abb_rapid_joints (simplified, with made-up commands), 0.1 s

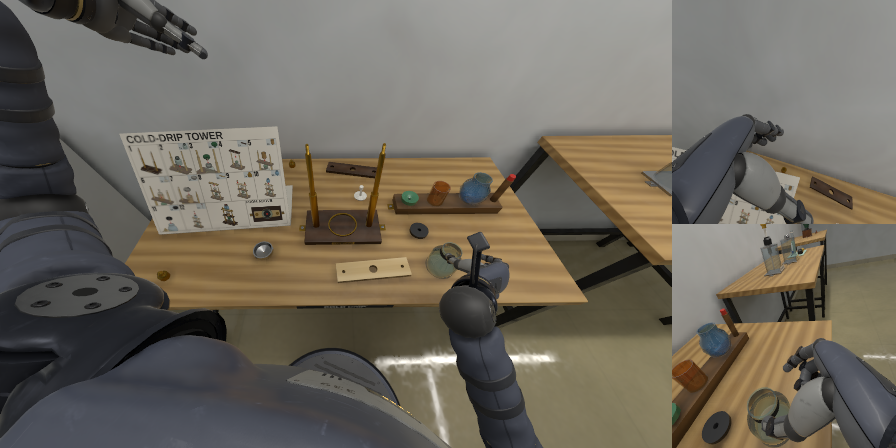R joints 2 16 -34 137 -37 -97 111, 460 -171 837, 71 24 -66, 32 -95 1, 42, tips 15 7 124, 15 86 125, 6 44 74, -10 40 66, -22 39 60. L joints 43 68 14 117 66 -98 85, 478 421 1183, 59 -49 -64, -64 -77 0, 96, tips 15 12 123, 21 -106 124, 4 -106 125, -13 -107 122, -28 -104 102. Torso joints 599. Base. Camera 119 26 1302, 56 21 -80, 35 -94 0
T_ROB_R: MoveAbsJ [1.9,15.8,-34.5,136.7,-37.1,-97.0,111.3], v10, fine, tool0;
T_ROB_R: g_MoveTo 42.4;
T_ROB_R: Set_thumb [15.2,7.4,124.4];
T_ROB_R: Set_index [15.2,85.9,125.4];
T_ROB_R: Set_middle [6.3,43.7,74.1];
T_ROB_R: Set_ring [-9.8,40.2,66.1];
T_ROB_R: Set_little [-21.6,38.9,59.7];
T_ROB_L: MoveAbsJ [43.2,68.1,14.4,117.4,66.4,-98.5,85.5], v10, fine, tool0;
T_ROB_L: g_MoveTo 96.0;
T_ROB_L: Set_thumb [15.0,12.0,123.1];
T_ROB_L: Set_index [21.1,-105.7,124.2];
T_ROB_L: Set_middle [4.0,-106.2,125.3];
T_ROB_L: Set_ring [-12.6,-106.9,121.5];
T_ROB_L: Set_little [-28.1,-104.4,102.2];
Set_torso [598.8];
Set_base [0.0,0.0,0.0];

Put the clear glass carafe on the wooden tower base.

T_ROB_R: MoveAbsJ [0.7,16.0,-35.2,135.1,-37.5,-95.2,113.2], v150, fine, tool0;
T_ROB_R: g_MoveTo 42.6;
T_ROB_R: Set_thumb [15.3,7.2,124.3];
T_ROB_R: Set_index [15.0,85.3,125.4];
T_ROB_R: Set_middle [6.3,43.7,74.0];
T_ROB_R: Set_ring [-9.9,39.6,66.3];
T_ROB_R: Set_little [-21.9,38.9,59.8];
T_ROB_L: MoveAbsJ [43.4,68.1,14.2,117.3,66.5,-98.5,85.5], v10, fine, tool0;
